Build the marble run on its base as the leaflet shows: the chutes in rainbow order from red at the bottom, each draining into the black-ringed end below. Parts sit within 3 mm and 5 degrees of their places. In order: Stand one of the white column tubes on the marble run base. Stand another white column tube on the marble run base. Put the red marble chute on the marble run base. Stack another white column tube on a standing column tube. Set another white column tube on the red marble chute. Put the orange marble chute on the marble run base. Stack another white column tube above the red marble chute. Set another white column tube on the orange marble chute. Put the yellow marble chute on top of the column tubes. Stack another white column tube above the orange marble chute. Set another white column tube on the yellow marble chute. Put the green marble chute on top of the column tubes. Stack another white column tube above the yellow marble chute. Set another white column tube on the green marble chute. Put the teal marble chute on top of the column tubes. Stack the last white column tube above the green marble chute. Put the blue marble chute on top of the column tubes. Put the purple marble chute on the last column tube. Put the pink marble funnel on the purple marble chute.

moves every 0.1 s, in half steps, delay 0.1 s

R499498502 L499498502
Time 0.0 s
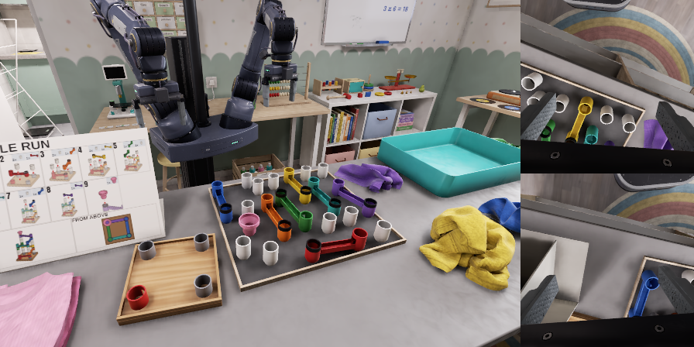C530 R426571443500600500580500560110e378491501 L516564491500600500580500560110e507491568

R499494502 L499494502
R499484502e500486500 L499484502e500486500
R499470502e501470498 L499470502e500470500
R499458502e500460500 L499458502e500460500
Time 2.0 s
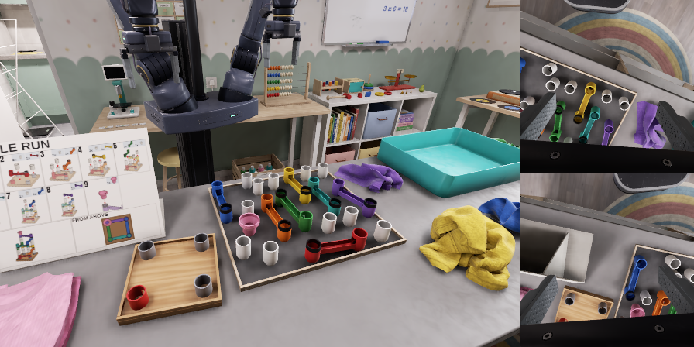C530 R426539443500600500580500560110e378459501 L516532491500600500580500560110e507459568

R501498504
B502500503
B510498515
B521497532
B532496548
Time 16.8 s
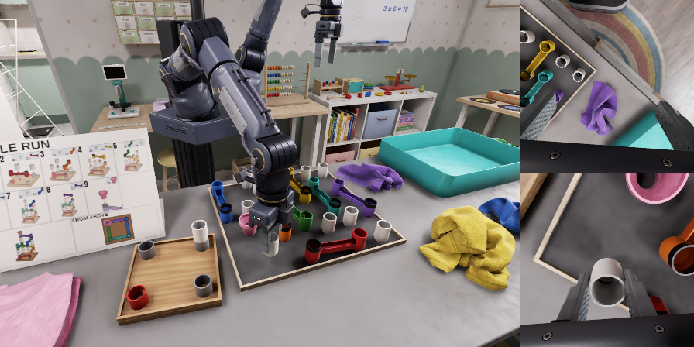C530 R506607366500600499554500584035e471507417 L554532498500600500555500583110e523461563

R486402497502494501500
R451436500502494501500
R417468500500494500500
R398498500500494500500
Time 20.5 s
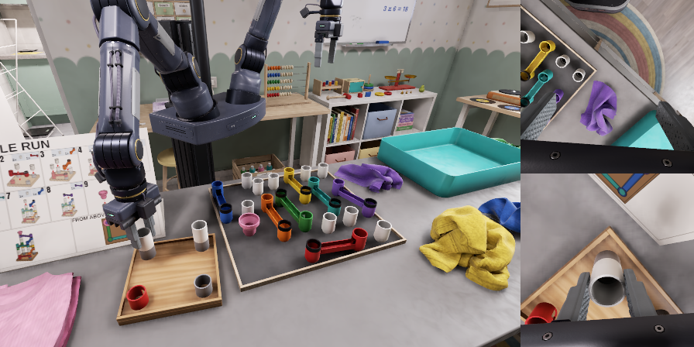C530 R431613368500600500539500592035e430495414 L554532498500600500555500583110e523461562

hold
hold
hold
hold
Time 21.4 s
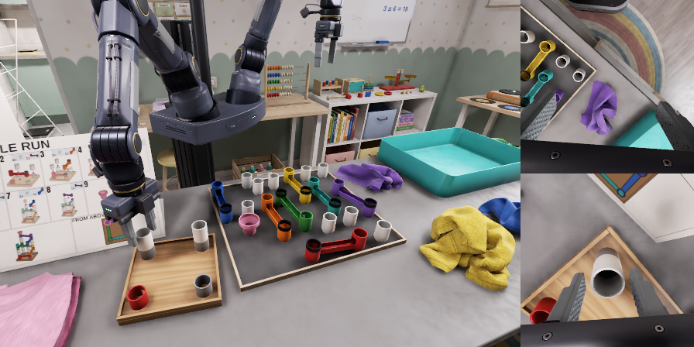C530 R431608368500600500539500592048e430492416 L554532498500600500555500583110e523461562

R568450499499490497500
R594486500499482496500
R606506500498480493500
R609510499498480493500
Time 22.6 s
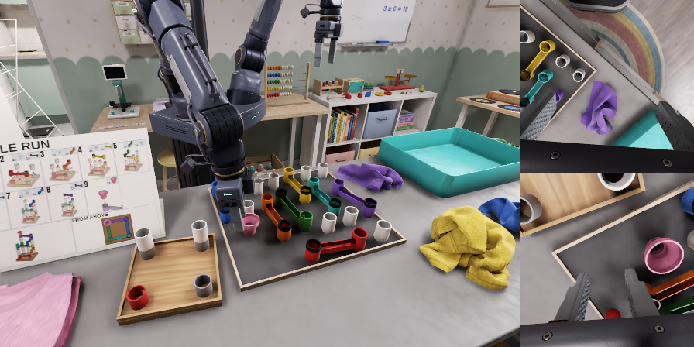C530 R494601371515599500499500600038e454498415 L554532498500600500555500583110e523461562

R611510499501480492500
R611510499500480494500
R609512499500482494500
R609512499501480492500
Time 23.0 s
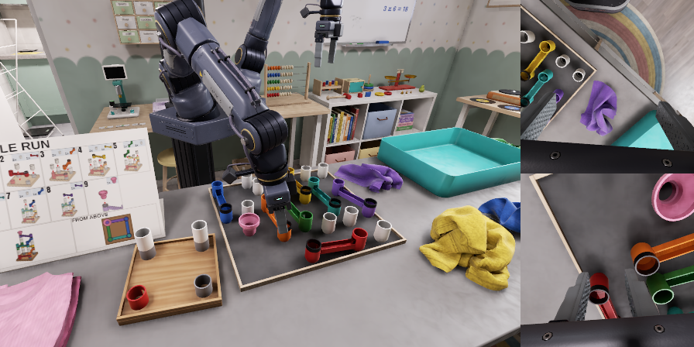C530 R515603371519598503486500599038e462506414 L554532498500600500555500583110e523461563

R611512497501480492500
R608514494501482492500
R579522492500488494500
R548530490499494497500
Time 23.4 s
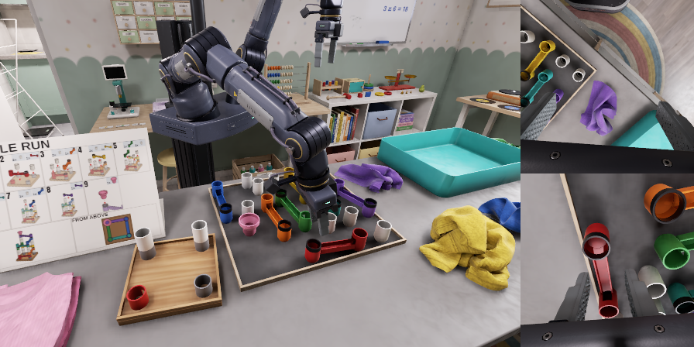C530 R537605372524597508472499596038e475521415 L554532498500600500555500583110e523461563

R524520487
R512510490
hold
hold
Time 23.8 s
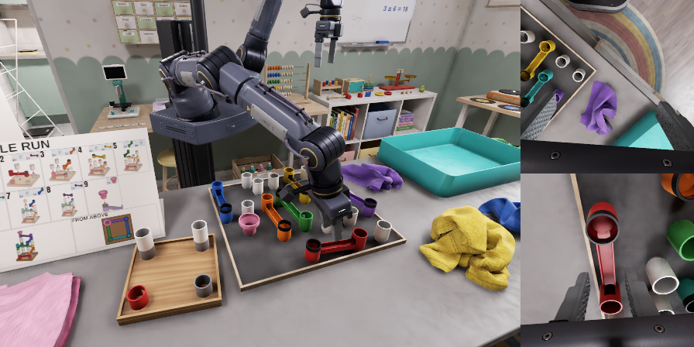C530 R543609372524597508469500595038e480528416 L554532498500600500555500583110e523461563

R514518490
R520534492
R520546492
R514550490
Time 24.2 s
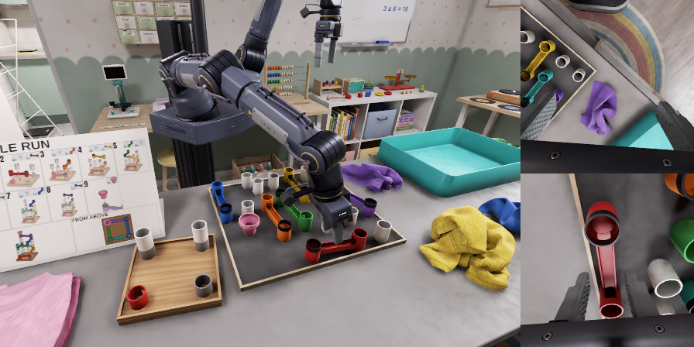C530 R544612372525597508469500595038e481531416 L554532498500600500555500583110e523461563

R510548491
R510540491
R510526489
R510518489
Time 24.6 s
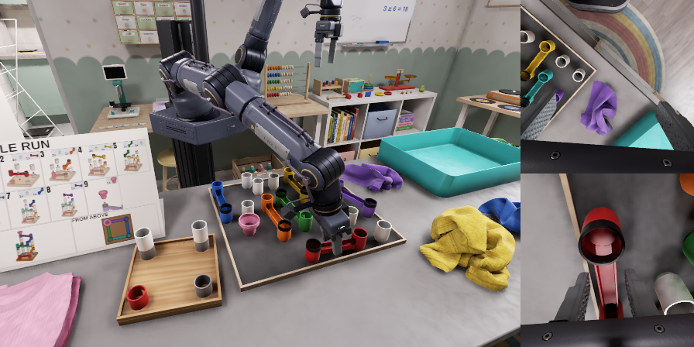C530 R544621373525597508469500595038e482540417 L554532498500600500555500583110e523461563

hold
R510506489500500500500
R510504489500500500478
hold
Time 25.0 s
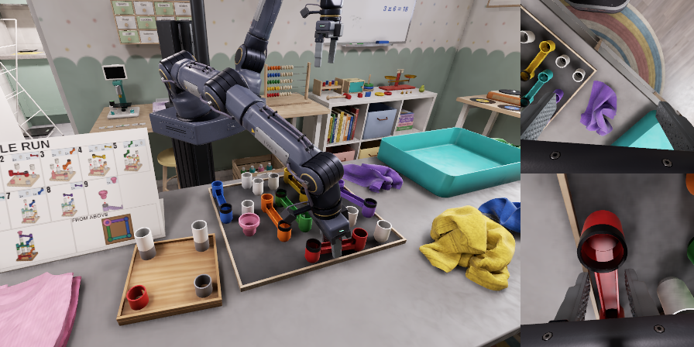C530 R544622373525597508469501595038e483540417 L554532498500600500555500583110e523461563

R510506491500500500500
hold
hold
R510506489
hold
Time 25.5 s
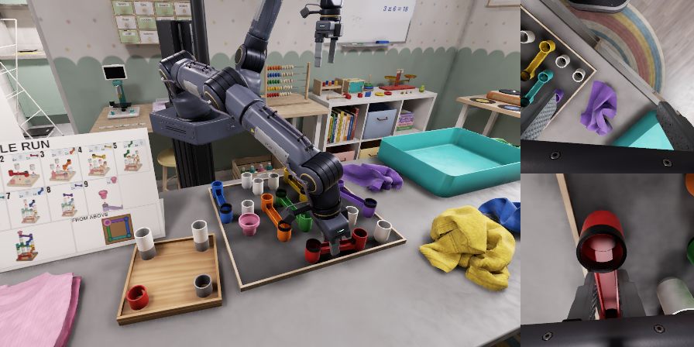C530 R544622373525597507469501595021e482540417 L554532498500600500555500583110e523461563

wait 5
R510508491
hold
hold
R510482491
R507454492
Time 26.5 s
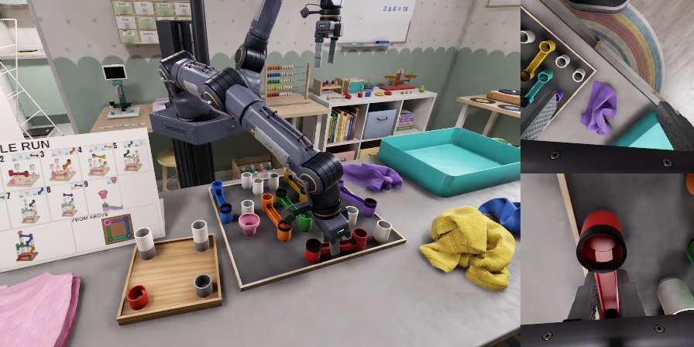C530 R544622373525597508469501595020e482540417 L554532498500600500555500583110e523461563

R500430487500502500500
R490426486502508501500
R483446483502520501500
R477478481502530501500
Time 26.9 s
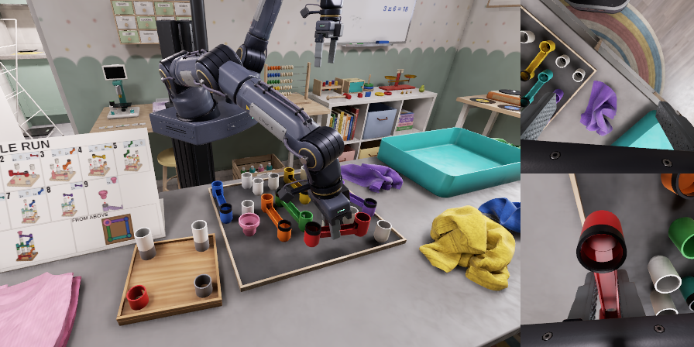C530 R542607372525596506474501596020e479527416 L554532498500600500555500583110e523461563

R475496480500534500500
R475500480500536500500
R473502482500536500500
R473502482500534500500
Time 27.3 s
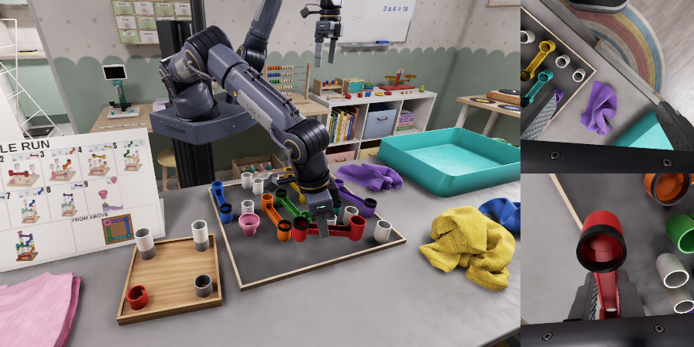C530 R535605369526596500500500600020e474518415 L554532498500600500555500583110e523461563

R473502482499536502500
R473504482501536503500
R474502482502534501500
R472502484500536500500
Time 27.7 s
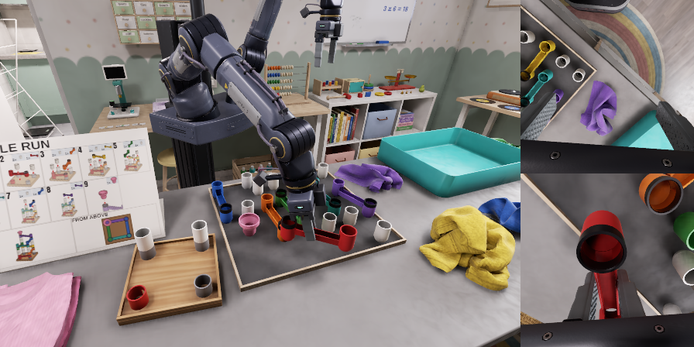C530 R528605366525597493527500596020e472512416 L554532498500600500555500583110e523461563

R470502483500536500500
R472504484500534500500
R471504481500536500500
R472502484499536502500
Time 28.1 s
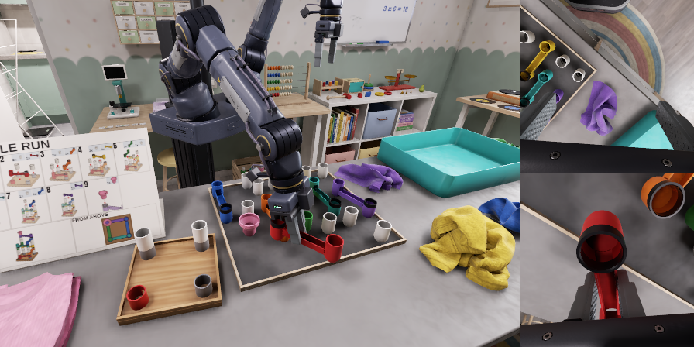C530 R521605363523597487552500585020e470507417 L554532498500600500555500583110e523461563

R472502484499536502500
R472502484500536500500
R468502482500536500500
R470502483500534500500
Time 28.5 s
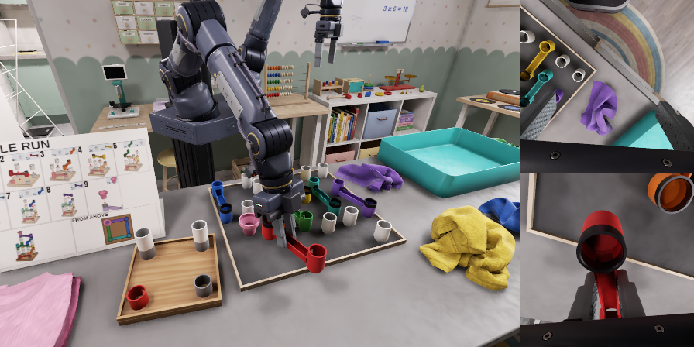C530 R513605360518597481573500568020e471504418 L554532498500600500555500583110e523461563

R470502483500536500500
R469504485499536502500
R469502485499536502500
R469502485500536500500
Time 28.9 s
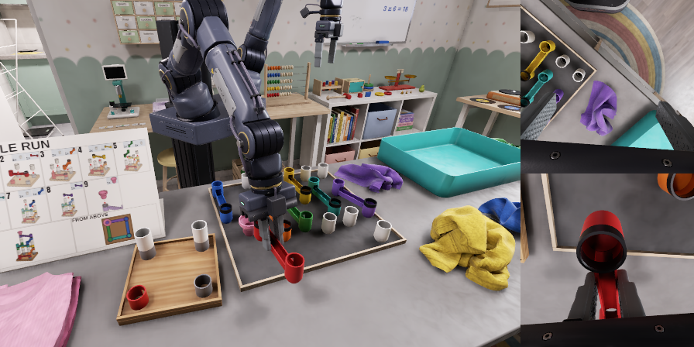C530 R506605357512597477589500545020e472502420 L554532498500600500555500583110e523461563

R469502485500536500500
R467502484500536500500
R469504485502536501500
R469504485501536503500
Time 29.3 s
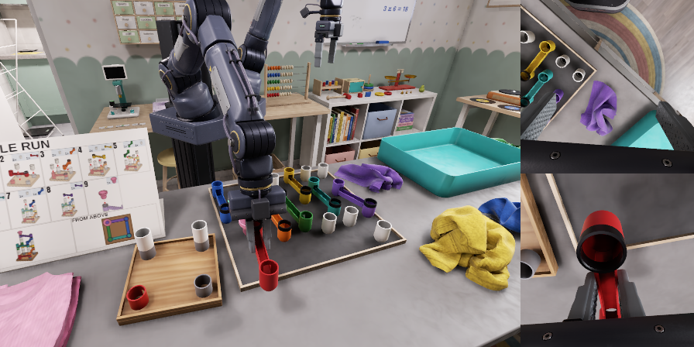C530 R498605354506597475598499519020e474502421 L554532498500600500555500583110e523461563

R469502485499536502500
R469500485500534500500
R469502485500536500500
R469504485499536502500
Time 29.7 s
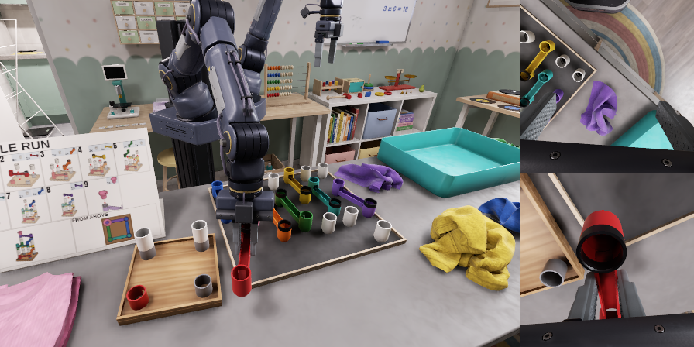C530 R491605352498597475600500492020e476503422 L554532498500600500555500583110e523461563

R469502485499536502500
R467500484500536500500
R467502486500536500500
R469502487500536500500
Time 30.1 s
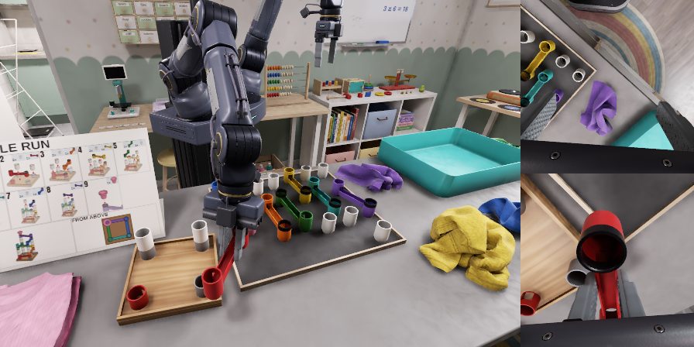C530 R483605349491597476594500465020e477505422 L554532498500600500555500583110e523461563

R469502487499536502500
R469502485499536502500
R471502485500536500500
R469502487500536500500
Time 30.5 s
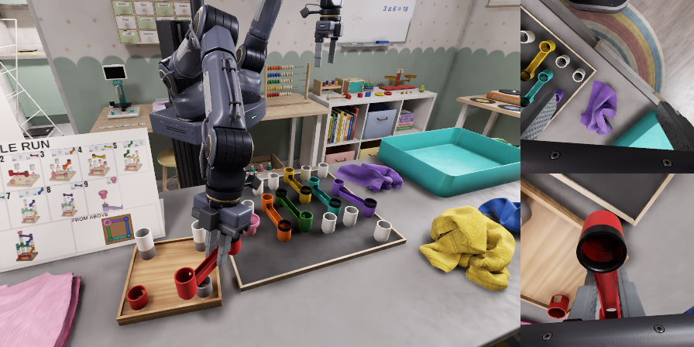C530 R476605347485597479581500441020e478508421 L554532498500600500555500583110e523461563

R469502487500534500500
R469502485500534500500
R471502485500536500500
R471502487499536502500
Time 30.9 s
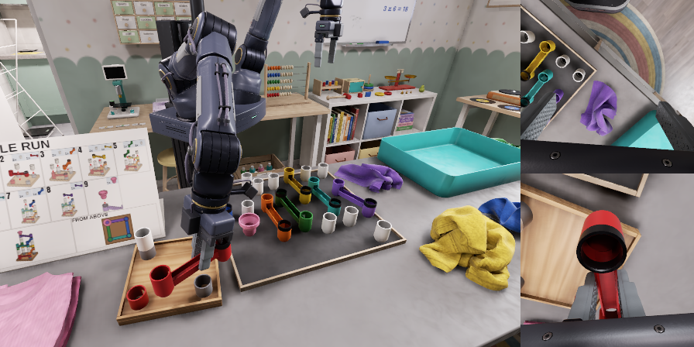C530 R469606345480597484562500422020e476511418 L554532498500600500555500583110e523461563

R469500487499536502500
R469500485500536500500
R471502485500534500500
R473504486500532500500
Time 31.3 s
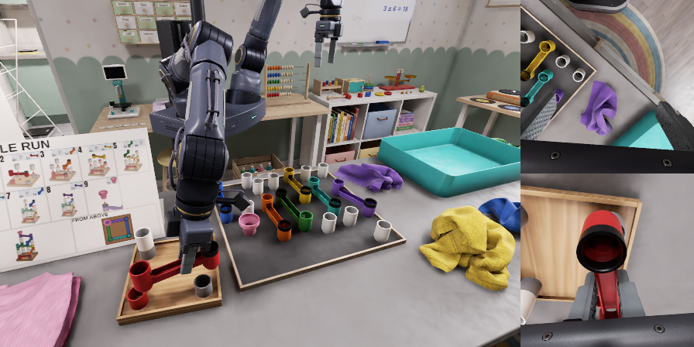C530 R461605343476597490538500408020e474516416 L554532498500600500555500583110e523461563

R479510488499524502500
R487518489499514502500
R496514492500508500500
hold
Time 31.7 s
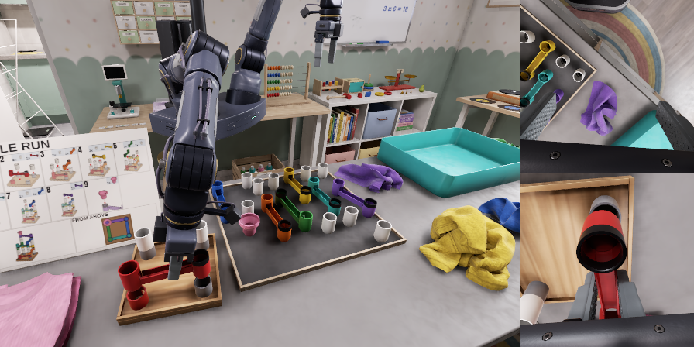C530 R456608341475597494523500403020e472520413 L554532498500600500555500583110e523461563

hold
R504502495
hold
R503500492
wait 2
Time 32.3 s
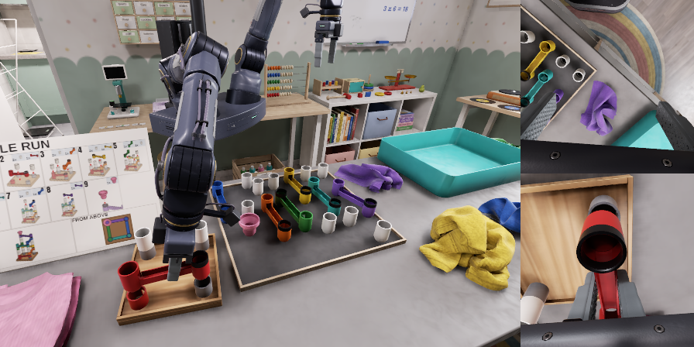C530 R456608341475597494522500403020e471521413 L554532498500600500555500583110e523461563

hold
R505516493
R505530491
R505530491
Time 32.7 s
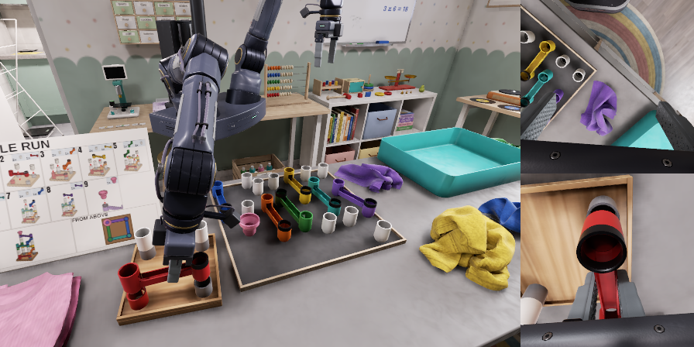C530 R457611341475597495522500402020e471524412 L554532498500600500555500583110e523461563

R505520493
R502516494
R502516494
hold
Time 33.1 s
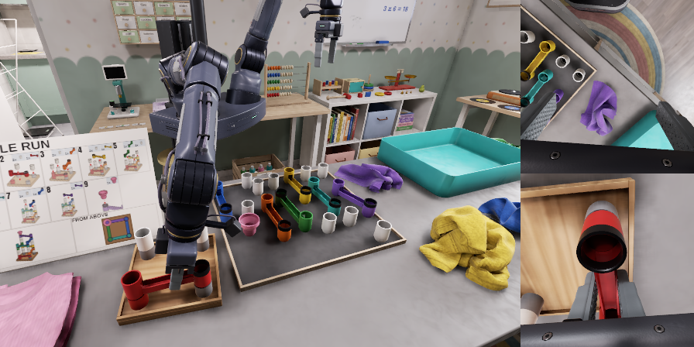C530 R457614341475597494522500402020e471526412 L554532498500600500555500583110e523461563

R505504493
hold
hold
R503504492497500501514
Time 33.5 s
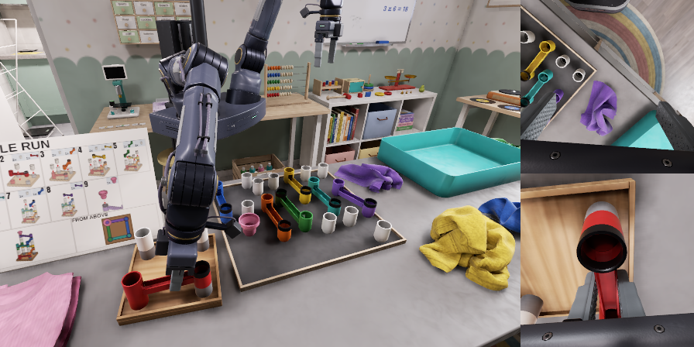C530 R457615341475597495522500402020e471526411 L554532498500600500555500583110e523461563

hold
hold
hold
hold
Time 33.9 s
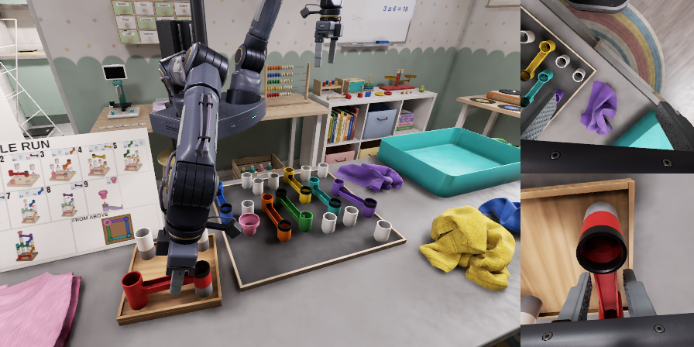C530 R457615341475597494522499402034e471526412 L554532498500600500555500583110e523461562

hold
R504488495
R504466495
R508440503500498500500
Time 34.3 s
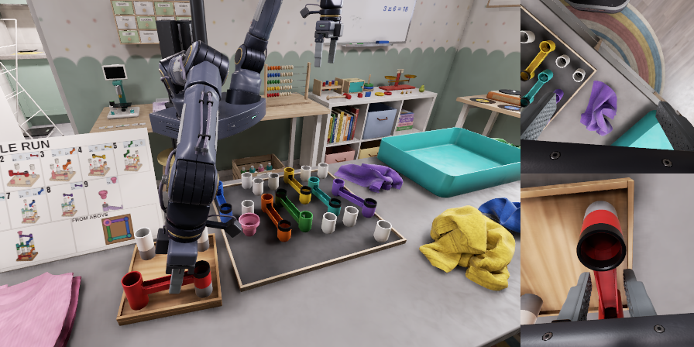C530 R457613341475596493522499402034e472525412 L554532498500600500555500583110e523461563

R513424517503496499500
R526436541503492497516
R540470567503484492500
R548500585503478491500
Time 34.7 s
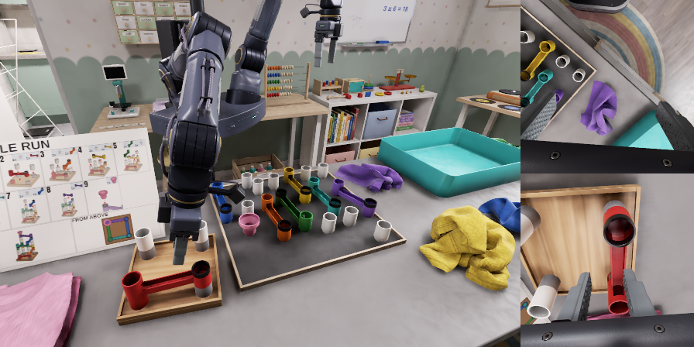C530 R461599350478597493529499404034e475507420 L554532498500600500555500583110e523461563

R550512590503476491500
R552516593505476491500
R552518593505476491500
R550518592505474491500
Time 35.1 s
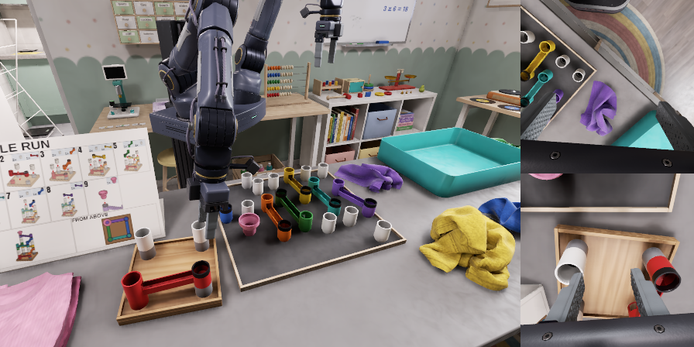C530 R471601368486599492544499410050e477496427 L554532498500600500555500583110e523461562

R550516592507474492500
R549516590507476492500
R550516592507476492500
R548516592507476492500
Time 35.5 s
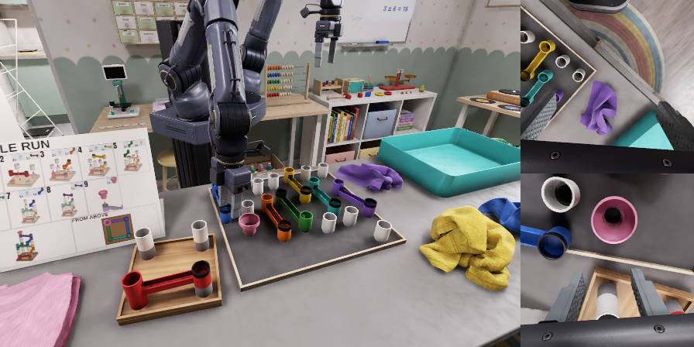C530 R481605389494600494561499421050e478488435 L554532498500600500555500583110e523461562

R549516590509476493500
R541520574508482494500
R525530543504490495500
R513530517
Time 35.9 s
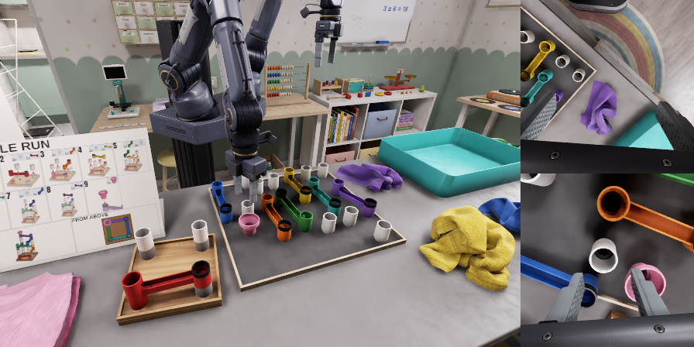C530 R490608407499600499572500431050e479484440 L554532498500600500555500583110e523461562

R505516504502498501500
hold
R503502497500500500500
hold
hold
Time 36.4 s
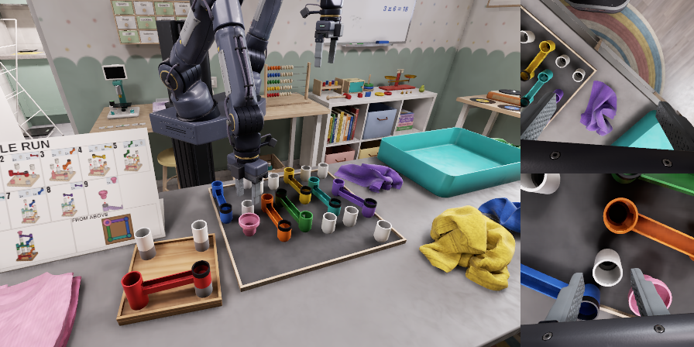C530 R490611408500600500574500432050e480485439 L554532498500600500555500583110e523461562

R503522497
R504540495
R504546495
R503540497
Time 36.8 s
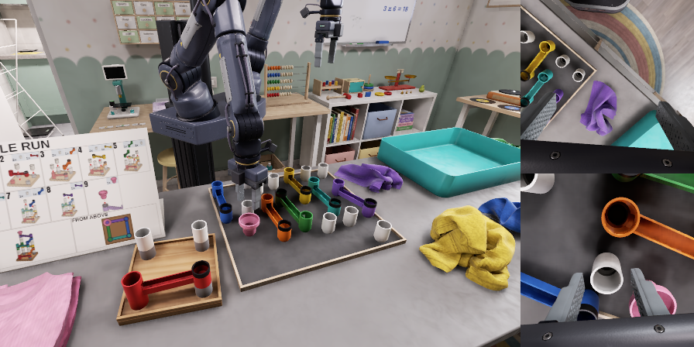C530 R491616408500600500573500432050e481489437 L554532498500600500555500583110e523461562

R503528499
R501514496
R503506497
hold
